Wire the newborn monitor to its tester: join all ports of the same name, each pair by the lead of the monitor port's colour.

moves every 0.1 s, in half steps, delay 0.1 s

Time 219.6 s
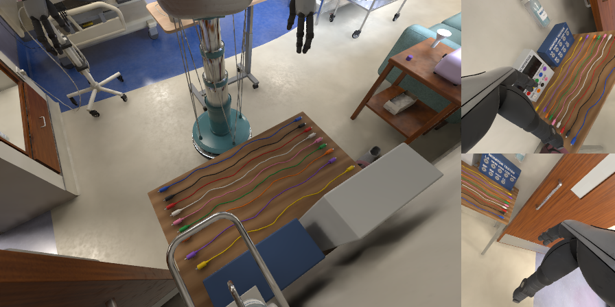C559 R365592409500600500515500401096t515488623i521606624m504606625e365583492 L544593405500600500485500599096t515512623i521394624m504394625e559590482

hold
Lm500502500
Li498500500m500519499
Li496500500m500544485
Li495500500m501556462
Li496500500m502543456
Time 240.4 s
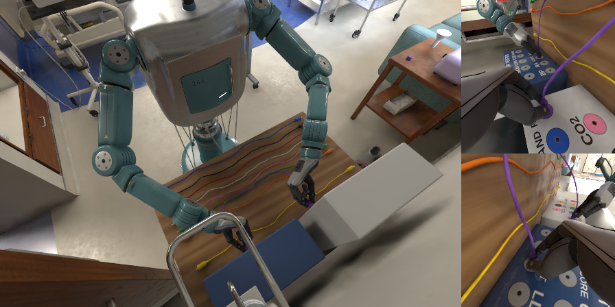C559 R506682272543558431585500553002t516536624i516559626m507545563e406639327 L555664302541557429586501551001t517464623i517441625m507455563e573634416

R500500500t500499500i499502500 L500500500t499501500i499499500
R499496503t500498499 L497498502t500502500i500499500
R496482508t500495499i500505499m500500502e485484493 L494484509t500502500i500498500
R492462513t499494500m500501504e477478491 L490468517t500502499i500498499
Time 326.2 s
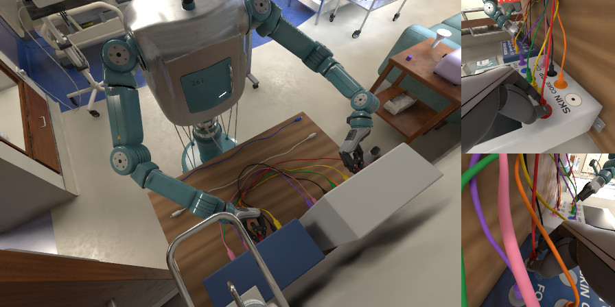C559 R517682278543558431585500553000t516536624i517558626m507545562e416645331 L602664330541558430587500550000t518462623i516440625m506455563e581636440

hold
R501500484t502521491i504477490 L512498489t501479491i503522491
R500500493t499500500i500499500 L507500495t499500500i500501500
R499498496t500499500i501501500 L503500498t500501500i500499500
R499500498t500499500i501501500 L502500499t500501500i500499500
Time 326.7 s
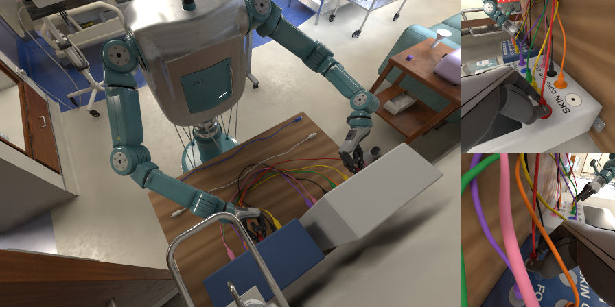C559 R517682279543558431585500553002t516535624i515559626m507545562e415645331 L602665330541558430586500550001t517463624i515439625m507455563e581636441

R500500500t500499500i500501500 L500500500t500501500i500499500
R498498501t500498500i500502500 L498496504t500502500i500498500
R495482506t500494500i500505499m500499504 L494484509t499506500i500496500m500501504e509486513
R492462513t499494500i499505499 L491468516t498506500
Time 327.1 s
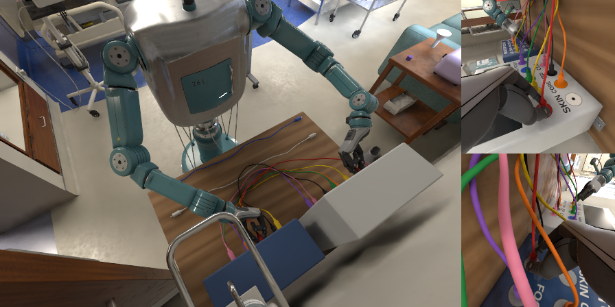C559 R517682279543558430585500552005t516533624i516562626m507545562e414646331 L602664331542557430586500551005t517466624i515437626m507455563e581637442

R489440520t499497500i499503499m499499509 L484452526500498500500i500499499m500501508
R487424521i499500500m499499507 L479448534500492500500i500501500m500500505
R481410518500506500500m499500505 L479462534500482500500
R474410518500512500500m500500502 L480482531500472500500m500500502
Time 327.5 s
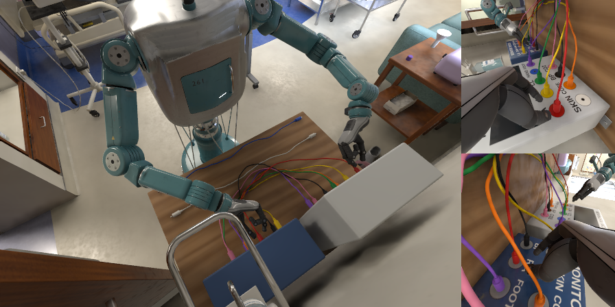C559 R515672282543558430585500552012t515528624i515566625m507543569e410644330 L599657335543557430585500553011t516471624i515434625m507456568e585632449

R464432515501522502500m500500502 L479496526500468500500m500500502
R456460511501532502500m500500502 L480500524501466502500m500500502
R452480508500536500500 L483502521499464503500m500500502
R453488506500536500500m500501501 L486502519498464501500m500500502
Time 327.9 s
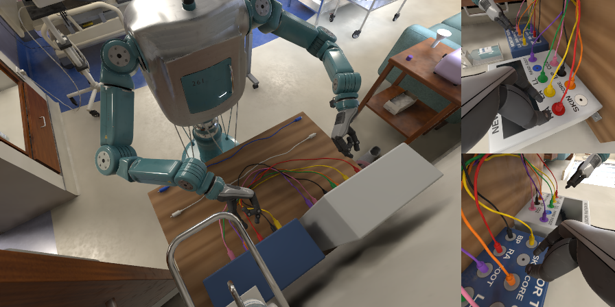C559 R507655285531558425592500538010t515529624i515565626m506543573e405643331 L595653342558557442571499571011t515471624i515435626m507456572e585631456

R452492504500538500500 L487502521499464498500
R453496503500538500500 L487502521500464500500m500500502
R453500503500538500500 L487504521500466500500
R455502502500536500500 L488504518500466500500
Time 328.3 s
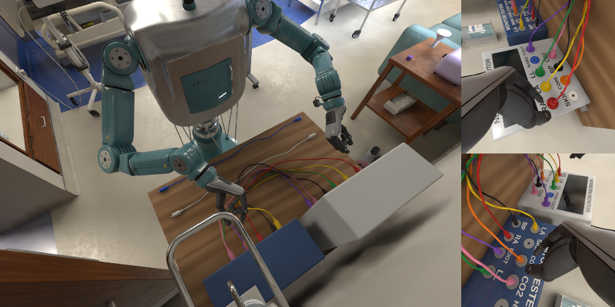C559 R496653286510558419599500512011t515529624i515565626m506543574e402648335 L593654347571557459550500586011t515471624i516435626m507456574e580639456

R455504502500536500500 L488506518500464500500
R455504502498538501500 L488506518500464500500
R455506502498538501500 L487508521502466499500
R455508502500536500500 L487508521502466499500
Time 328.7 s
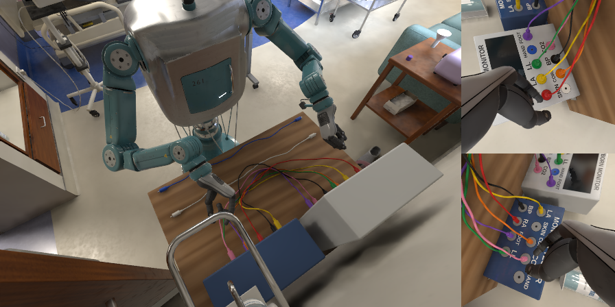C559 R485654286488558419599500485011t515529624i515565626m506544574e403653339 L590655352579558478527500596011t515471624i516435626m507456575e575647452

R453508503500536500500 L485508520500466500500
R455510504501538502500 L483510521500466500500
R455512504501538502500 L485514525500464500500
R457514508498536501500 L485516525500464500500
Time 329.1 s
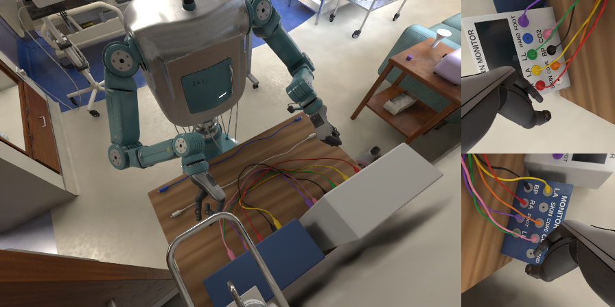C559 R475656287467558426591500459011t515529624i515565626m506544574e405656343 L587656357582558498502500600011t515471624i516435626m507456575e569653446

R454518510498536501500 L484518526502466499500
R454522514500538500500 L482522530502466499500
R455528519501538502500 L478530535500466500500
R458536527501536502500 L476540539500466500500
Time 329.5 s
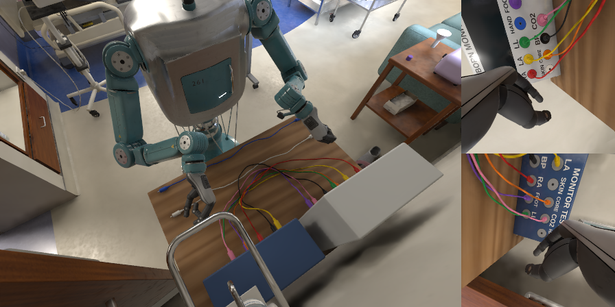C559 R465659289450558435579500439011t515529624i515565626m506544574e406659347 L585660363580557517480500598011t515471624i516435626m507456575e562658441

R459554540500534500500 L471554546500468500500
R463566549498532501500e498534557 L469564550500472500500e445538526
R470566548498524501500e504538573 L471564546500478500500e431542533
R477560540501518502500e504534577 L477558537502484499500e428538533
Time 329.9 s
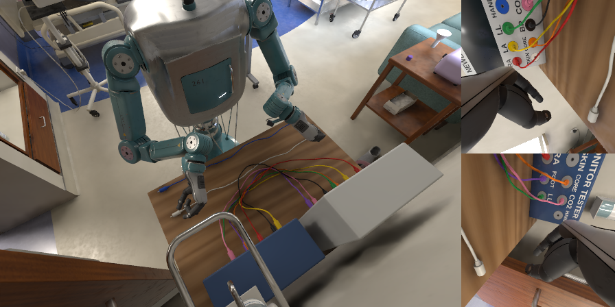C559 R456668297435558451561500420011t515529624i515565626m506544574e407665356 L579669373574558535457500590011t515471624i516435626m507456575e553664443

R483548529501510502500e500522556 L484546526502490499500e442526528
R488536518500506500500 L490534517e464514522
R494520509 L496518508
hold
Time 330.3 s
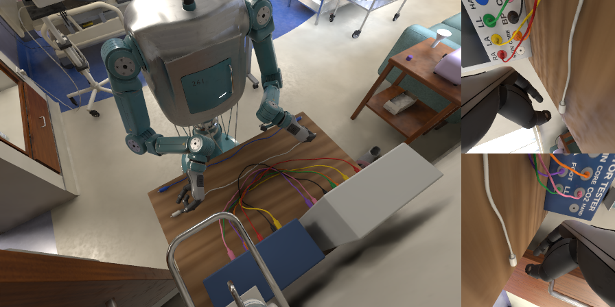C559 R451681305429557459551500414011t515529624i515565626m506544574e406670367 L574681381570557543448500585011t515471624i516435626m507456575e541670449

hold
hold
R490512492500496500500 L511512505
R480526485500492500500 L524526510500498500500
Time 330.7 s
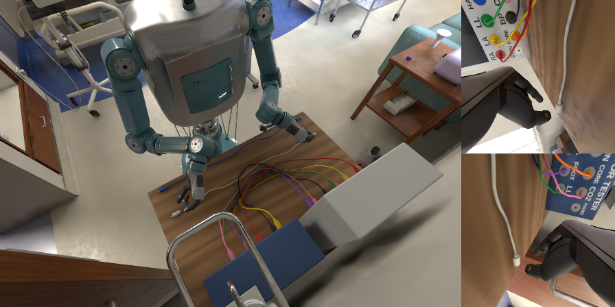C559 R450682305429558459551500414011t515529624i515565626m506544574e406670368 L574682381570557543448500585011t515471624i516435626m507456575e540670450

R477536484500490500500 L526536514
R481540486500492500500 L521538510
R489534491 L516532506
R495524496500498500500 L507524503
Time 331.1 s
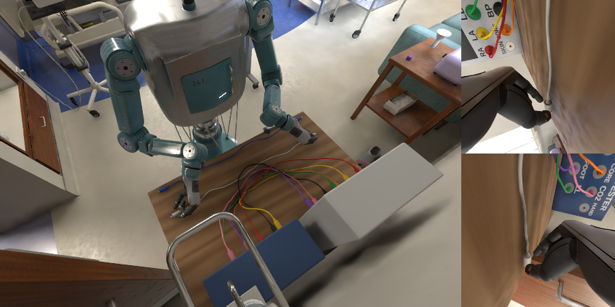C559 R446689302432557455555500417011t515529624i515565626m506544574e399669369 L579689383570557544447500585011t515471624i516435626m507456575e541670453

R499512498
L500504500498500501500
R500500500 L500502500
Lt500499501
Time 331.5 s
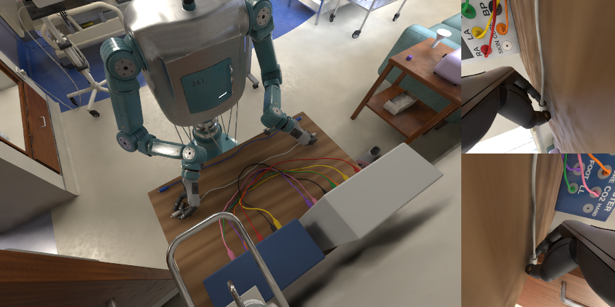C559 R446691302432557454556500417011t515529624i515565626m506544574e398669369 L580692384569557543447500585011t515472624i515435626m507456575e541670455

Rt500502500i500496500 Lt500498501i500504500
Rt500504500i500494500 Lt500496500i500506500
Lt501494500
Rt500504500i501493499 Lt501494500i501508500
Rt500504500i501493499 Lt500495500i501508499
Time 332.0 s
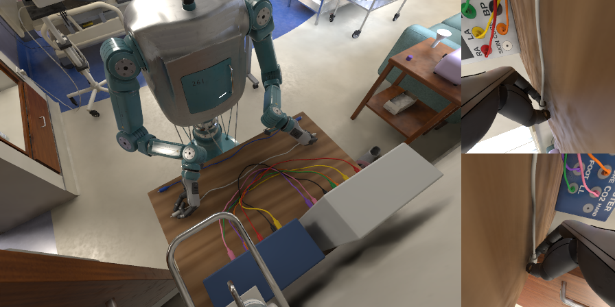C559 R446691302432557454556500417007t515531624i515562626m506544574e398669369 L580692383569557543447501585008t514469625i515437626m507456575e541670455

Rt500501500i500496499 Lt500499500
Rt500507498i501492498m500500499 Lt501493498i502510497m500500499
Rt501512495i502488495m500500497 Lt502486495i503515494m500500497
Rt501509497i502491497 Lt502481493i503520492
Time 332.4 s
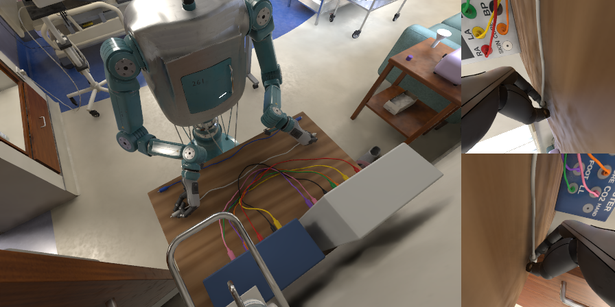C559 R446691302432557454556500417005t515532625i516559626m506544574e398669369 L580691383570557543447501585004t514467625i515440627m507456575e541670455

Rt501506498i501493497m500500497 Lm500500497
Rm500500497 Li504520493m500500497
Rm500500497 Lm500500497
R502498499m500500497 L499498498m500500497
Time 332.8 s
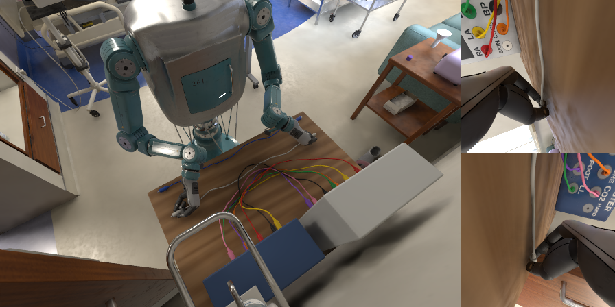C559 R446691302432557454556500417003t515533624i516558625m506544570e398669369 L580692383570557543447501585001t515465624i516441626m507456571e541670455

R503484498500496500500 L498486494501504502500
R508466494500492500500i501494498m500500497 L498466487501510502500i501520492m500500497
R516446491500488500500 L500438476500516500500t503485495i500517493m500500497
R525434487500482500500 L501424463500524500500t504491498i499512496m500500497
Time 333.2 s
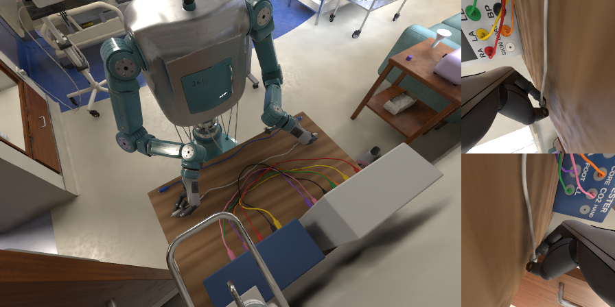C559 R447688301433557452558500419004t515533624i516558625m506544567e397668368 L580688382571557541450500586001t513465624i519441627m507456568e542669454

R534428482500476500500m500500497 L502418450500532500500t504492498i500510497m500500497e540484473
R539428478500470500500e504484453 L503418444500536500500
R543432478500468500500e504480453 L507428447500538500500t502490497m500499498
R546438478500468500500e507480457 L512438450500538500500t501489497
